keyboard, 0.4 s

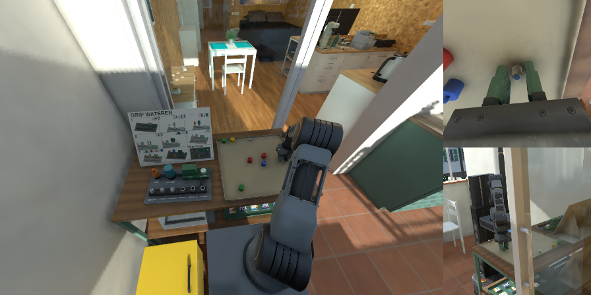R 353 665 535, 1 100 0, 99 -1 12, 26. Base. Head -7 47. Camera 693, 0 73 68, 100 0 0

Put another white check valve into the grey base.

> x26
